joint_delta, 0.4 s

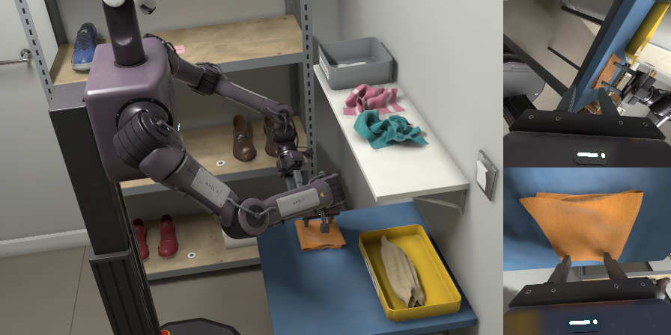R joints 38 8 -50 56 -62 -30 12, 498 46 29, 0 44 -90, -100 0 -1, 62. L joints 35 44 -61 56 -59 36 -71, 460 197 39, 4 -85 -53, 39 -48 79, 43. Torso joints 857. Base. Camera 240 -1318 1207, 4 82 -57, 99 -12 -9

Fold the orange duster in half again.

R499496494485514505487503 L541453397379490649365500 B500500500
